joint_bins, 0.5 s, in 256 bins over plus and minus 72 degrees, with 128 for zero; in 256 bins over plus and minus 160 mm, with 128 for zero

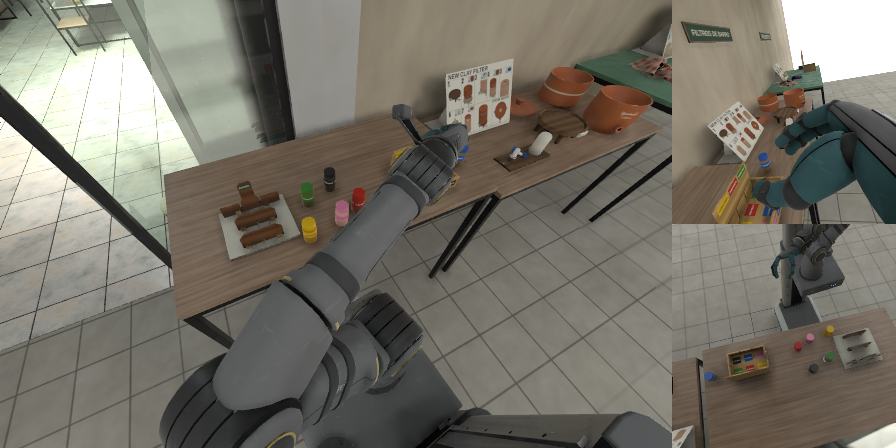R joints 81 -55 19 141 36 21 43, 283 -255 413, 80 -34 -49, -31 -94 15, 39, tips 13 16 104, 18 66 105, 3 68 105. Torso joints 539. Base. Camera 3 122 703, 52 -30 -80, -50 -86 0

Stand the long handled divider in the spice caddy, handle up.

128 129 128 128 128 127 128 139 128 124 128 128 131 128 128 128 128 128 128 128 128
